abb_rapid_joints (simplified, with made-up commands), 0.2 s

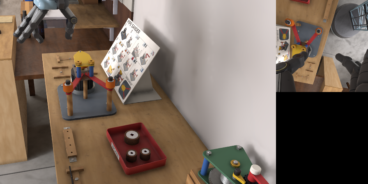R joints -75 28 -98 124 31 64 169, 511 -40 1175, 0 -1 -100, -89 46 -1, 80, tips 0 -53 176, 30 123 159, 0 51 178, -30 124 158. Torso joints 538. Camera -220 -833 1572, 75 43 -51, 53 -84 7
MoveAbsJ [-75.4,28.3,-98.0,123.9,31.3,63.8,168.7], v10, fine, tool0;
g_MoveTo 80.2;
Set_thumb [0.0,-53.0,175.8];
Set_index [30.3,122.9,158.7];
Set_middle [0.0,50.5,178.0];
Set_ring [-30.3,123.6,158.0];
Set_torso [537.9];

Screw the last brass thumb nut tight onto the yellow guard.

Stop;
